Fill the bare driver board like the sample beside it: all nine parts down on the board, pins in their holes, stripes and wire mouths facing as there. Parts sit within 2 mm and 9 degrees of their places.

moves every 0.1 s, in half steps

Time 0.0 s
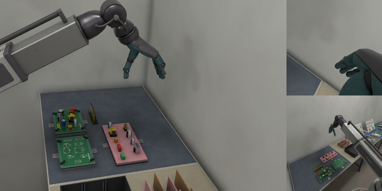C527 R508604498500600500596500530093t515490622i521603619m504605623r487605619l472601598e462567480

R501500498
R501496498
R503488499e500486500
R503474499e501474503
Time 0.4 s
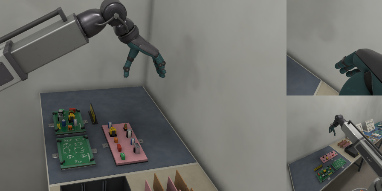C527 R509602498500600500596500529093t515490622i521603619m504605623r487605619l472601598e462566480

R503462499e499460502
R500454500e500454500
R500444500e500444500
R501438498e500440500
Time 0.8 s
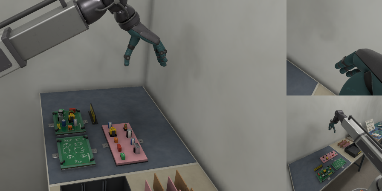C527 R508592498500600500596500530093t515490622i521603619m504605623r487605619l472601598e462556481

R503446499e503446499
R503452499e500450500
R503456499e500454500
R501452498e500452500
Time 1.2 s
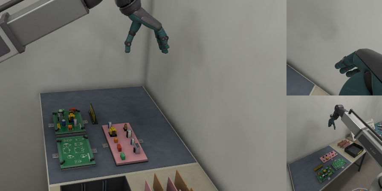C527 R509581498500600500596500530093t515490622i521603619m504605623r487605619l472601598e462545480

R501452498e500452500
R501452498e500452500
R503454499e500452500
R503454499e500452500
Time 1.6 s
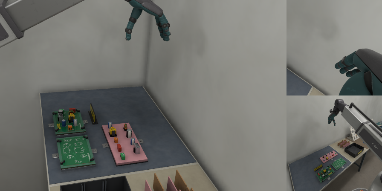C527 R508571498500600500596500529093t515490622i521603619m504605623r487605619l472601598e462535480

R503454499e501454503
R503462499e500460500
R501474498e498472499
R501486498
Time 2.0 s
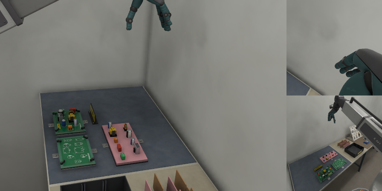C527 R508564498500600500596500530093t515490622i521603619m504605623r487605619l472601598e462527480

hold
hold
hold
hold
B496497500
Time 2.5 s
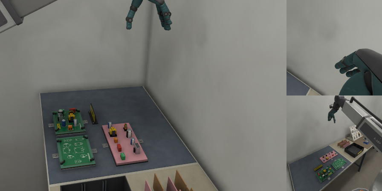C527 R508564498500600500596500529093t515490622i521603619m504605623r487605619l472601598e462526480

B488490500
B478481500
R497496492 B469474499
B462468499
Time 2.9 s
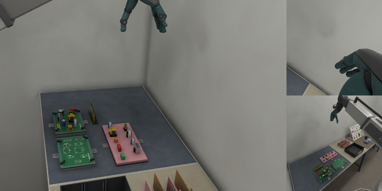C527 R503564489500600500596500529093t515490622i521603619m504605623r487605619l472601598e457526471

B457464499
B456463500
B458465500
B462468500
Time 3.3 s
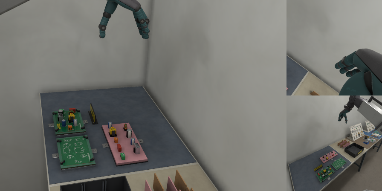C527 R490564469500600500596500529093t515490622i521603619m504605623r487605619l472601598e444526452

B469474499
B479482499
B490492500
hold
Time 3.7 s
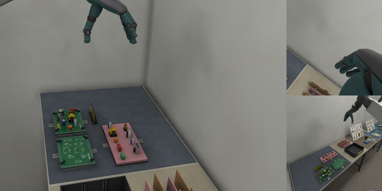C527 R483564458500600500596500529093t515490622i521603619m504605623r487605619l472601598e437527441

hold
hold
hold
hold
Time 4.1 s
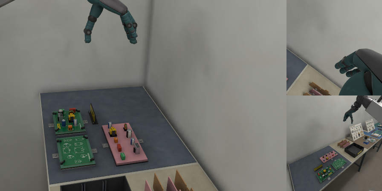C527 R483564459500600500596500529093t515490622i521603619m504605623r487605619l472601598e437526442

hold
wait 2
Ri498500500m500490501r500496501
Ri497500500m500468497r500473503l501488505
Ri495500500m501444480r501446490l504462505
